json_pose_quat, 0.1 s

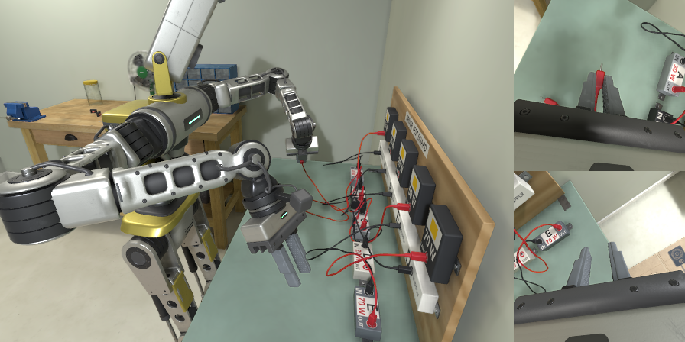R 453 -380 1083, 44 -17 -88, -36 -93 0, 27. L 383 314 980, -5 60 -80, 98 18 8, 12. Base. Camera 491 -785 1474, -22 87 -44, 97 24 -3
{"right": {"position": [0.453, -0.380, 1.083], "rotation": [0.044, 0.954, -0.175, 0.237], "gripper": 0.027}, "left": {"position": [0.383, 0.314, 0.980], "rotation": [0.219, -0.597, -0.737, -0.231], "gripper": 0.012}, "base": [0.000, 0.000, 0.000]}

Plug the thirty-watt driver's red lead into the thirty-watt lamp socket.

{"left": {"position": [0.395, 0.308, 1.002], "rotation": [0.188, -0.651, -0.691, -0.250], "gripper": 0.000}}
